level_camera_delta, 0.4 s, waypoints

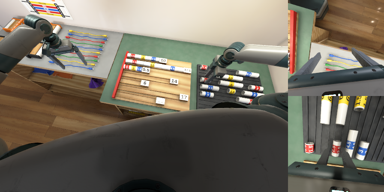R 446 687 413, 0 100 0, -19 0 -98, 42. L -446 585 454, 0 100 0, -98 0 -21, 128. Base. Head -12 68. Camera 1533, 0 93 38, 100 0 0

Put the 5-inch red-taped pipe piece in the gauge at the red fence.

R500513500500500500500 L500500500 B500500500 E501500
